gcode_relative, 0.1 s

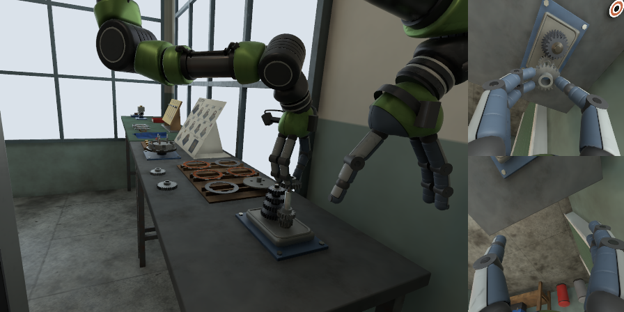R 637 -135 188, 0 0 -100, 100 0 0, 126, tips 0 -75 146, 12 74 147, -12 74 147. L 556 63 149, 0 0 -100, 76 65 0, 30, tips 0 23 144, 12 -25 147, -12 -25 147. Base. Camera 387 -473 319, 8 97 -24, 100 -7 6

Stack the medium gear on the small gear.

T2 G91 G1 X0.1 Y0.0 Z-2.6 A0.0 B0.0 C0.0 S15.5
